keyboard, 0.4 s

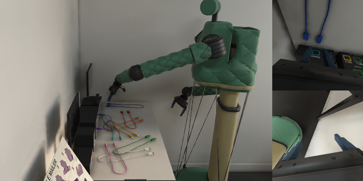R 405 894 2240, -31 93 18, -61 -34 72, 110. L -205 816 2258, -44 90 0, 1 0 -100, 37. Base. Camera 889, 1 31 95, 100 -4 0

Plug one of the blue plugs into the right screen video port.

R> s1 L> f8 w1
